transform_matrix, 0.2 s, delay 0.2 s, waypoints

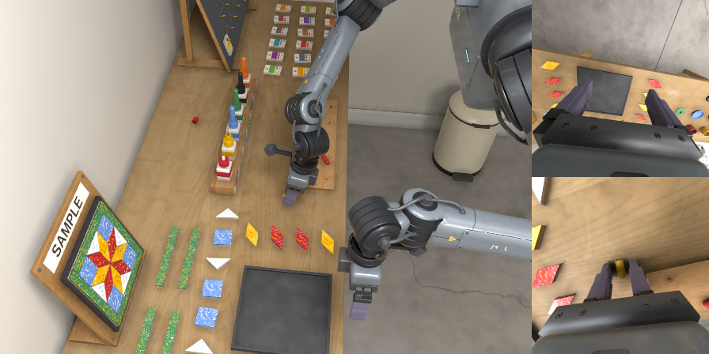R 375 -92 16, 21 -2 -98, -7 -100 0, 33. L 220 290 209, 0 0 -100, 0 100 0, 94. Base. Camera 335 842 1119, 7 -67 -74, -99 -11 0
right matrix: 0.975 -0.072 0.210 0.375 -0.071 -0.997 -0.015 -0.092 0.210 0.000 -0.978 0.016; gripper: 0.033
left matrix: -1.000 0.000 0.000 0.220 0.000 1.000 0.000 0.290 0.000 0.000 -1.000 0.209; gripper: 0.094
base: 0.000 0.000 0.000

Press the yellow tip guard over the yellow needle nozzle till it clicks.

right matrix: 0.974 -0.083 0.209 0.375 -0.081 -0.997 -0.019 -0.092 0.210 0.002 -0.978 0.016; gripper: 0.000
